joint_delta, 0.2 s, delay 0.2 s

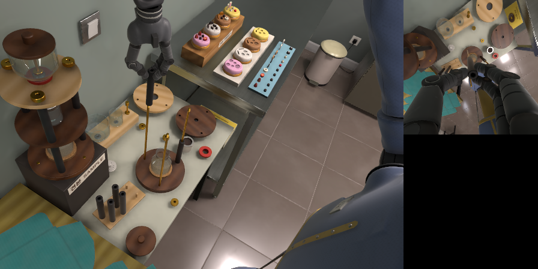R joints 140 5 -130 90 -64 50 -78, 774 22 1224, -1 -7 -100, -43 -90 7, 8, tips 0 -16 177, 15 16 178, -15 13 178. Torso joints 649. Camera 298 517 1816, 29 -56 -77, -75 -64 18

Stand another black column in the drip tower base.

R492503502506504489507492t500508497i500494498m500494498
